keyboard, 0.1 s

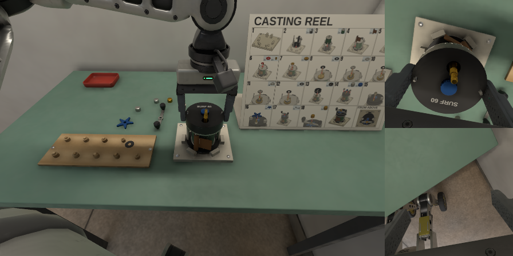R 465 129 121, 0 100 0, 93 0 -37, 110. L 29 248 288, 0 100 0, -100 0 2, 89. Base. Head 22 45. Camera 1204, 0 71 70, 100 0 0

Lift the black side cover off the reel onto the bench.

L> r3 x8
